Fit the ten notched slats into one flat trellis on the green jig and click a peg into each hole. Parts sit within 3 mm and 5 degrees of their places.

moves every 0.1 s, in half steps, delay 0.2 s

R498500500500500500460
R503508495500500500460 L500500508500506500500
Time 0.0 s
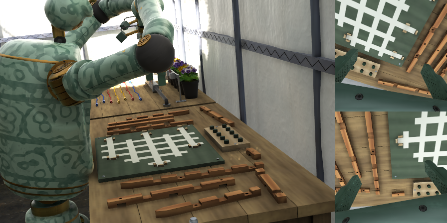C513 R485565615500600499467500595110e490536548 L478561702499600499467500594110e431513758

R508524490500502500460 L498502519500514500500
R519548482500504500472 L499504535500528500500
R529572472500506500500 L499506547500542500500
R536590464500508500500 L499508555502554500500
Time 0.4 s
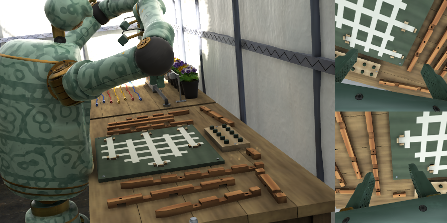C513 R487570613500600500469500595042e488539546 L478562706499600499477501597110e430515761

R539600462500512498500 L497508556502560500500
R539604460500514498500 L496508554502564500500
R541606459500514498500 L498506551500566502500
R539604460500512498500 L499506549502568502500
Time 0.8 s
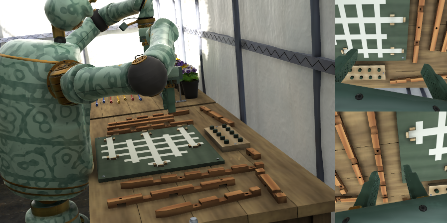C513 R495590606499600500476500597042e482550536 L478564717500600500519500598110e427523768

R537602462500512498500 L499506547502568500500
R533596469500510498500 L499506547502568500500
R524584477500506498500 L497506545500566500500
R515566485502504498500 L499506545500568502500e483518516
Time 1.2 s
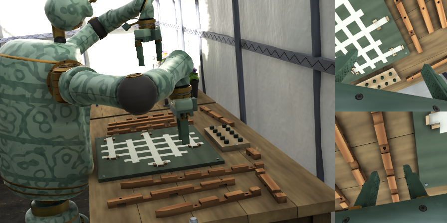C513 R502612599499600500484500599042e477557531 L478565727500600500564500577110e425531773

R509546492 L498506543502568502500e476502513
R504526497500502500500 L498504541502568500500e478500511
R500510500 L498504541502568500500e480508512
L498506543500568500500e482512512
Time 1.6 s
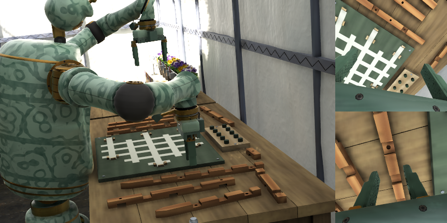C513 R505623596500600500486500599042e476560531 L478566736500600500593500538110e421533776

L498506543500568500500e480512512
L498506543500568500500e480514512
L499506545502568500500e485512509
L499506545502568500500e485508507
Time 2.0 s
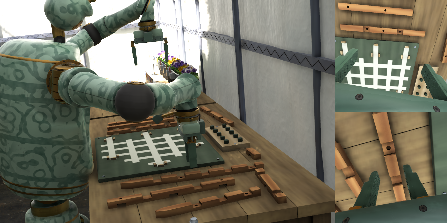C513 R505623597500600500486500599042e476560531 L478568746500600500599500490110e417536778

L497506547500568500500e481506508
L497504547500568500500e483506507
L498506551502566500500e485508507
L498506551502566500500e487512507
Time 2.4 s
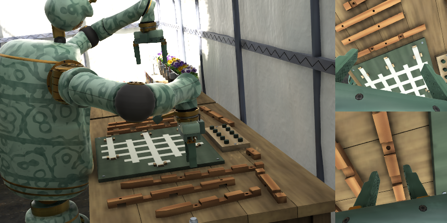C513 R505623597500600500486500599042e476560531 L478569755500600500583500444110e413538780

L499508555500564502500e487512507
L498508553500556502500e489510506
L498506551500548500500e491510504
L498504543502536500500e491506504
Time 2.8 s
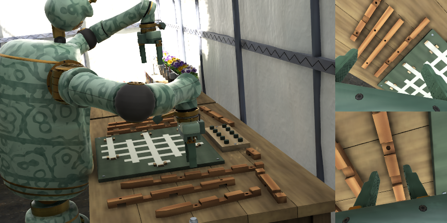C513 R505623597500600500486500599042e476560531 L478571767500600500550500413110e411540781

L499502535502522500500
L498504521500510500500
L500502508
L498500502
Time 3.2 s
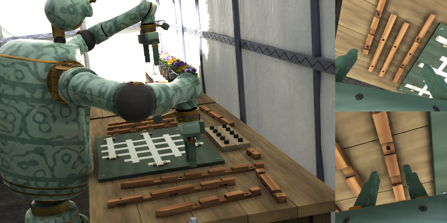C513 R505623597500600500486500599042e476560531 L478572774500600500533500406110e409541782

hold
hold
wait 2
L500496498
hold
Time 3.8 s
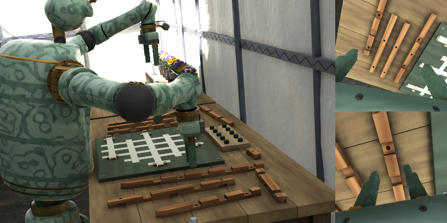C513 R505623597500600500486500599042e476560531 L478572775500600500533500406110e409541782

hold
hold
R498514502
R498530502
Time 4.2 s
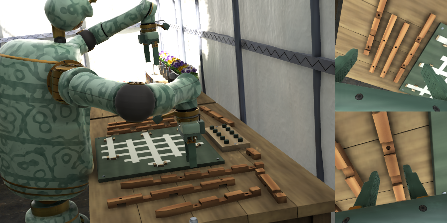C513 R505623597500600500486500599042e476560531 L478572774500600500533500406110e409541782

R500540502
R500540502500500500492
R498534500
R498522500
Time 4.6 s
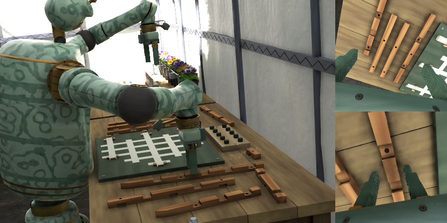C513 R505630597499600500487500599037e477562532 L478572774500600500533500406110e409541782

R500510500
hold
hold
R500500498500500498466
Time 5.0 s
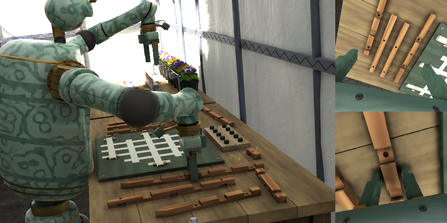C513 R505633597499600500486500599034e477563532 L478572774500600500533500406110e409541782

hold
hold
R498498500
hold
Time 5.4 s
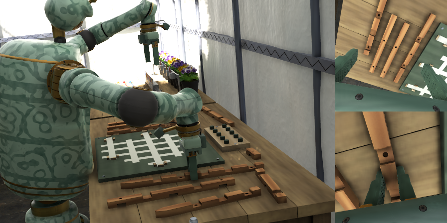C513 R505633597500600500486500599021e477563532 L478572774500600500533500406110e409541782

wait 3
R500482500
R498460502
R493438516500506500500
R484430534500514502500
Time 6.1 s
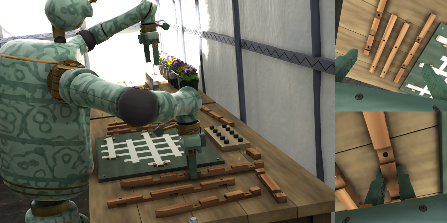C513 R505630597500600500486500599021e477562532 L478572774500600500533500406110e409541782

R477442558500524502500
R468464576500534500500
R463482583502542500500e556506558
R463492583502546500500
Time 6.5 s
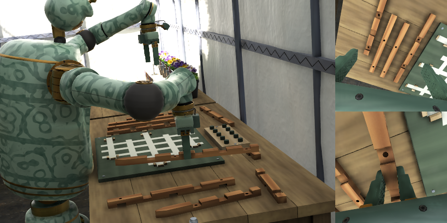C513 R500618608500600499503501600021e484561538 L478572774500600500533500406110e409541782

R465498580502548500500
R466500578502550502500
R468500576502550502500
R468500574502552500500
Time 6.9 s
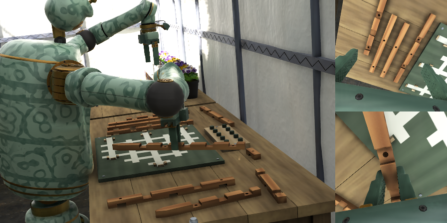C513 R493618624500600500537500593021e495564552 L478572774500600500533500406110e409541782

R468500574500552500500
R468500574500552500500
R468500574502552500500
R468500576502550500500
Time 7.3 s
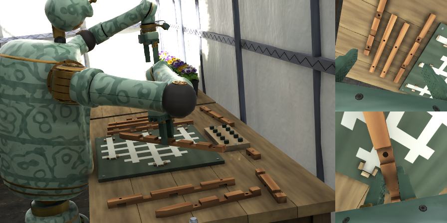C513 R487618640500600499569501573021e502569570 L478572774500600500533500406110e409541782

R466500576502548500500
R464502578500548500500
R464504578500546500500
R464508578502542500500e495512587
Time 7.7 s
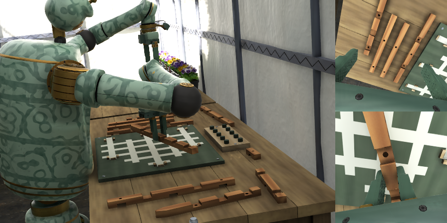C513 R480618656500600500590500544021e505574589 L478572774500600500533500406110e409541782

R469514569502532500500e494502575
R475518558502524500500e492500561
R483522538502516500500e493502538
R490522522502508500500e496500519
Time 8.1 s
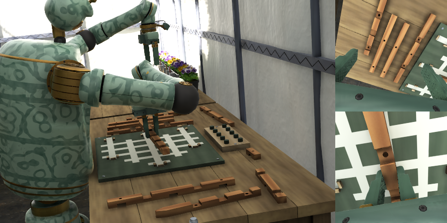C513 R473621671500600499598500520021e503576606 L478572774500600500533500406110e409541782

R495516507e499498506
hold
hold
hold
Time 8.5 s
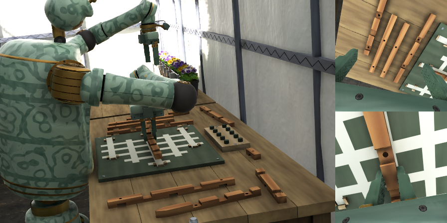C513 R472625674500600500599500517021e503575609 L478572774500600500533500406110e409541782

R500498500
hold
R502502500
R504510499498500502500
R504516499
R502516500500500500500
R500516500
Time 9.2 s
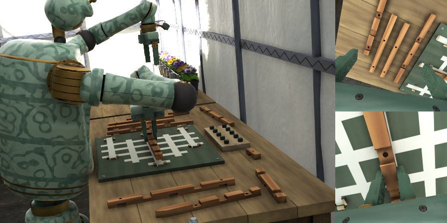C513 R473626674499600499599501517021e503576608 L478572774500600500533500406110e409541782

R498516500
R500516500
R500514500
R500510498
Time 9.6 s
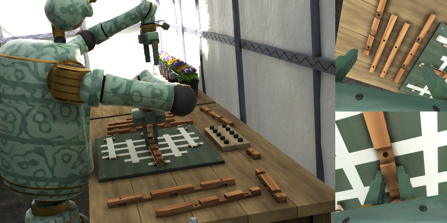C513 R473630674500600500599501517021e502578608 L478572774500600500533500406110e409541782

hold
hold
R500504500
R500502500500500500516
hold
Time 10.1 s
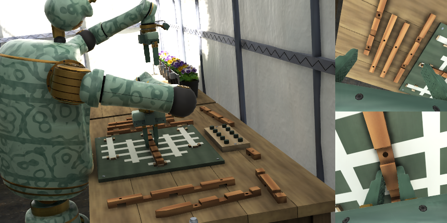C513 R473631674500600499599501517021e502579608 L478572774500600500533500406110e409541782

hold
hold
hold
hold
R500480498
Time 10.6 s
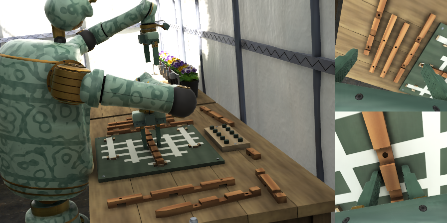C513 R473631674500600499599501517037e502579608 L478572774500600500533500406110e409541782

R501460496
R513440481
R529432462500500500505
R551442437
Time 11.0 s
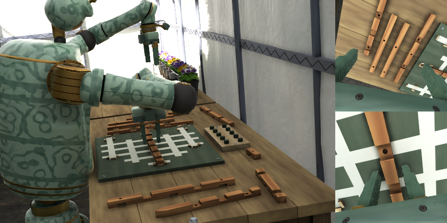C513 R474624672500600499599500517037e504574607 L478572775500600500533500406110e409541782

R567464416500502500500e511474398
R575484404e502486384
R577496403500502500500
R577500403
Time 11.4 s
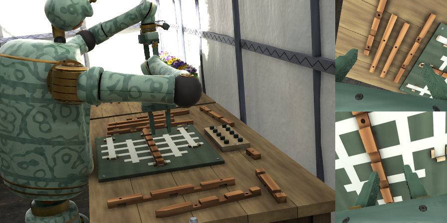C513 R487615657500600500599500516042e506568587 L478572774500600500533500406110e409541782

R577500403498502500500
R576500401498502500500
R577500403500504498500
R575502402
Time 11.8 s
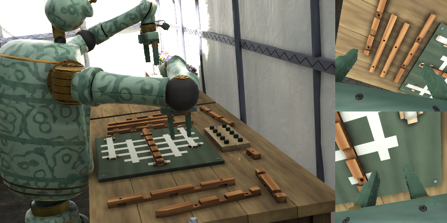C513 R503615637499600500599501515042e501564565 L478572774500600500533500406110e409541782

R575502404
R575500404498502500500
R577500403
R575500404500502498500
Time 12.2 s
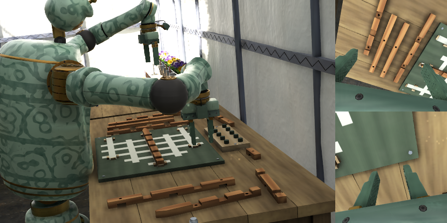C513 R519616617499600500599501513042e493561549 L478572774500600500533500406110e409541782

R575500404500502498500
R575500404
R575500404498502498500
R574502408
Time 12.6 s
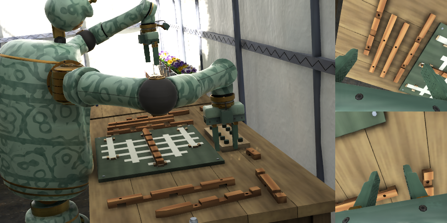C513 R535616597499600501599501512042e488560542 L478572774500600500533500406110e409541782

R570506411500502498500
R561514425
R547522440
R531526461
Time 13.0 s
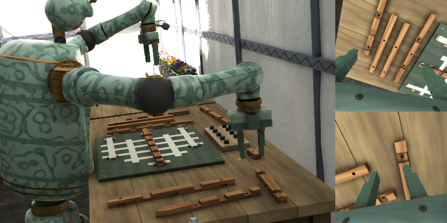C513 R550618579500600501599500511042e487559541 L478572774500600500533500406110e409541782

R517526480
R507516495
hold
hold
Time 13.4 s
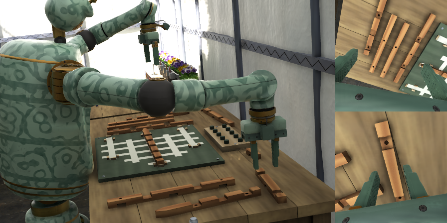C513 R554623573500600501599500511042e488561543 L478572774500600500533500406110e409541782

hold
hold
R496516503498502502500
R496532503
R496542503
